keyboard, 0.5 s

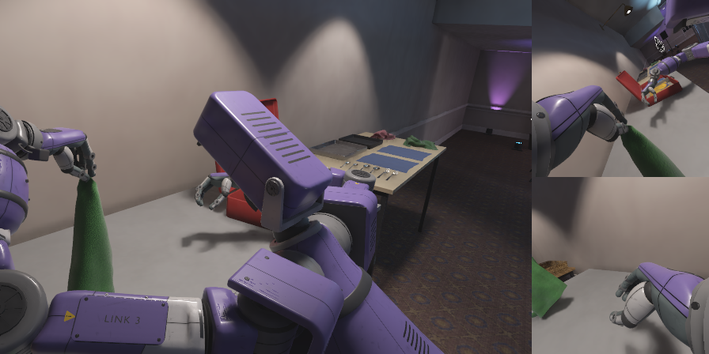R -143 442 1053, -40 68 -62, -91 -20 37, 30, tips 15 25 124, 21 69 125, 4 69 125, -13 69 122. L -343 262 718, 13 88 47, -23 48 -84, 0, tips 18 -43 123, 21 -58 127, 3 -50 123, -13 -48 122. Base. Camera 604, 3 31 95, 100 -9 0

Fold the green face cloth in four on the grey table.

R> a11 f5 s3 k10 e9 L> d6 r19 w58 i3 e5 l1 index -1 1 0 ring 0 2 0
